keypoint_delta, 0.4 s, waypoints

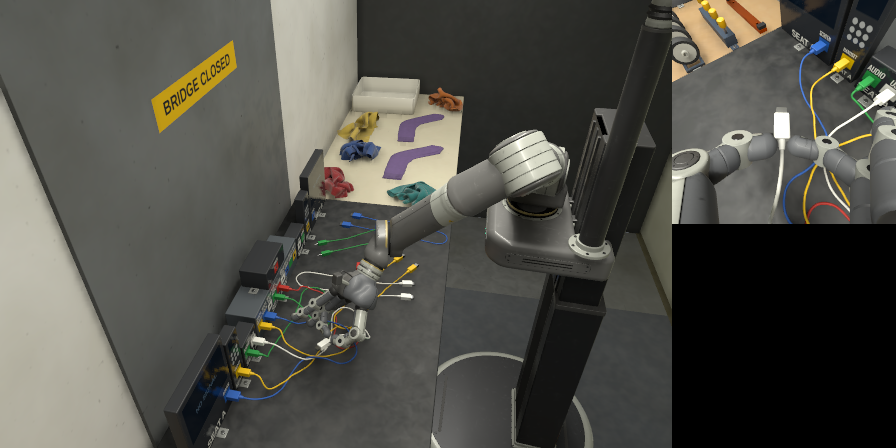R -49 925 835, -54 67 -52, -62 10 78, 9, tips 0 -19 159, 30 103 173, 0 14 161, -30 101 173. Camera 1047, -2 58 82, 100 3 0

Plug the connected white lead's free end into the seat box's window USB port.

R470490568458514573485512567t500517489i500506496m500474483r500496502
